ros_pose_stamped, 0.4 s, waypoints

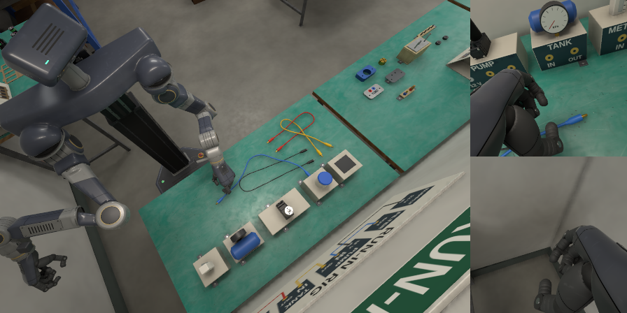R 397 -456 230, 26 27 -93, 71 -70 0, 15, tips 17 26 107, 17 68 108, 6 43 75, -10 41 66, -21 39 60. L 448 163 99, 7 -37 -93, -99 -16 -1, 14, tips 17 -26 106, 17 -68 108, 6 -43 74, -10 -41 66, -21 -39 60. Base. Camera 727 169 1004, -37 14 -92, 58 81 -11
right_pose: {position: {x: 0.3973, y: -0.4560, z: 0.2297}, orientation: {x: -0.905, y: -0.379, z: -0.177, w: 0.075}}
right_gripper: {position: 0.0146}
right_thumb: {thumb_x: 0.0170, thumb_y: 0.0260, thumb_z: 0.1068}
right_index: {index_x: 0.0173, index_y: 0.0677, index_z: 0.1076}
right_middle: {middle_x: 0.0065, middle_y: 0.0434, middle_z: 0.0745}
right_ring: {ring_x: -0.0100, ring_y: 0.0405, ring_z: 0.0663}
right_little: {little_x: -0.0209, little_y: 0.0392, little_z: 0.0599}
left_pose: {position: {x: 0.4485, y: 0.1629, z: 0.0993}, orientation: {x: 0.747, y: -0.637, z: 0.148, w: 0.120}}
left_gripper: {position: 0.0142}
left_thumb: {thumb_x: 0.0171, thumb_y: -0.0263, thumb_z: 0.1062}
left_index: {index_x: 0.0172, index_y: -0.0678, index_z: 0.1075}
left_middle: {middle_x: 0.0063, middle_y: -0.0433, middle_z: 0.0742}
left_ring: {ring_x: -0.0100, ring_y: -0.0405, ring_z: 0.0661}
left_little: {little_x: -0.0213, little_y: -0.0391, little_z: 0.0596}
base: {forward: 0.0000, left: 0.0000, turn_left: 0.000}

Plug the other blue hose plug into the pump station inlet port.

right_pose: {position: {x: 0.3974, y: -0.4557, z: 0.2298}, orientation: {x: -0.905, y: -0.379, z: -0.177, w: 0.075}}
right_gripper: {position: 0.0144}
right_thumb: {thumb_x: 0.0171, thumb_y: 0.0259, thumb_z: 0.1068}
right_index: {index_x: 0.0167, index_y: 0.0679, index_z: 0.1078}
right_middle: {middle_x: 0.0064, middle_y: 0.0435, middle_z: 0.0743}
right_ring: {ring_x: -0.0101, ring_y: 0.0409, ring_z: 0.0664}
right_little: {little_x: -0.0205, little_y: 0.0392, little_z: 0.0600}
left_pose: {position: {x: 0.4463, y: 0.1576, z: 0.0991}, orientation: {x: 0.740, y: -0.645, z: 0.147, w: 0.123}}
left_thumb: {thumb_x: 0.0170, thumb_y: -0.0259, thumb_z: 0.1066}
left_index: {index_x: 0.0171, index_y: -0.0678, index_z: 0.1073}
left_middle: {middle_x: 0.0063, middle_y: -0.0434, middle_z: 0.0744}
left_ring: {ring_x: -0.0101, ring_y: -0.0406, ring_z: 0.0656}
left_little: {little_x: -0.0210, little_y: -0.0395, little_z: 0.0592}
